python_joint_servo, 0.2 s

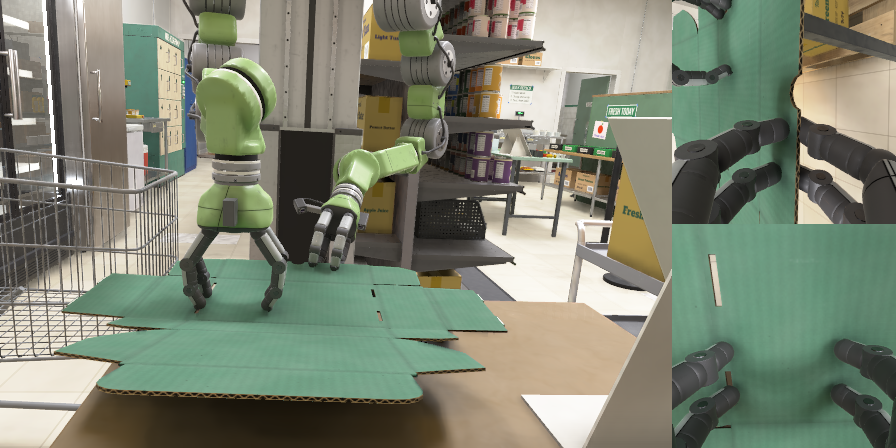R joints -12 13 34 55 45 -126 -31, 559 -92 17, 1 1 -100, 4 100 1, 70, tips 18 -43 146, 18 43 146, -18 43 146, -18 -43 147. L joints -39 -49 32 102 -23 -39 59, 402 32 12, 80 -26 -54, -55 3 -83, 0, tips 19 11 146, 18 -4 143, -18 -9 144, -18 7 144. Torso joints 690. Base. Camera 1178 -13 253, -97 8 -21, 7 100 5
right.servo_j([-0.214, 0.219, 0.589, 0.966, 0.785, -2.205, -0.540])
right.gripper.move(0.070)
right.move_thumb(0.018, -0.043, 0.146)
right.move_index(0.018, 0.043, 0.146)
right.move_middle(-0.018, 0.043, 0.146)
right.move_ring(-0.018, -0.043, 0.147)
left.servo_j([-0.685, -0.854, 0.552, 1.772, -0.409, -0.673, 1.028])
left.gripper.move(0.000)
left.move_thumb(0.019, 0.011, 0.146)
left.move_index(0.018, -0.004, 0.143)
left.move_middle(-0.018, -0.009, 0.144)
left.move_ring(-0.018, 0.007, 0.144)
torso.move(0.690)
base.move(0.000, 0.000, 0.000)

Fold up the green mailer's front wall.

right.servo_j([-0.220, 0.224, 0.575, 0.958, 0.768, -2.195, -0.540])
right.gripper.move(0.071)
right.move_index(0.018, 0.043, 0.147)
right.move_middle(-0.018, 0.043, 0.147)
left.servo_j([-0.576, -0.897, 0.733, 1.784, 0.035, -0.946, 0.766])
left.move_thumb(0.019, -0.002, 0.140)
left.move_index(0.017, 0.008, 0.137)
left.move_middle(-0.019, 0.007, 0.137)
left.move_ring(-0.019, -0.010, 0.135)
